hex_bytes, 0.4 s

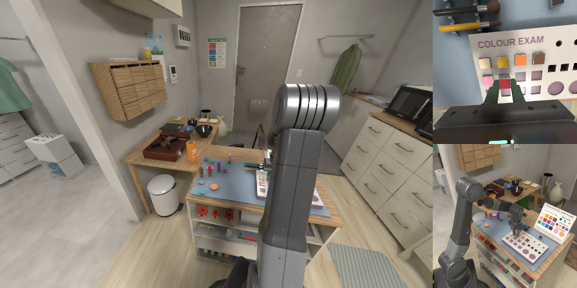R 290 554 545, 0 100 0, 98 0 -19, 25. Base. Camera 639, 0 52 85, 100 0 0

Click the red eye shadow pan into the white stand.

7E87E98587FB7FD807FF9800800800
